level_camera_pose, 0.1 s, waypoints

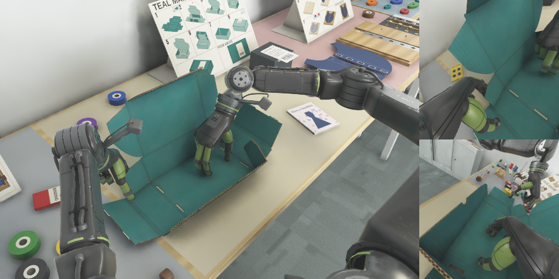R 30 651 672, 9 99 -12, -73 -2 -68, 56, tips 15 11 125, 24 83 125, 6 81 125, -10 40 66, -22 39 60. L -177 620 562, 35 93 -10, 33 -22 -92, 57, tips 15 -11 124, 23 -83 125, 6 -83 125, -10 -40 66, -22 -39 59. Base. Camera 669, 1 65 76, 100 -2 0
R507663418509599488427498432056t500500500i500500500m500500500r500500500l500500500 L456655390535593490533478408057t500500500i500500500m500500500r500500500l500500500 B500500500

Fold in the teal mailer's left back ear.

R508668418511599488426500432060t499502500i499501500m498515503 L459653389531594489528480406057t500499500i500501500m500501500
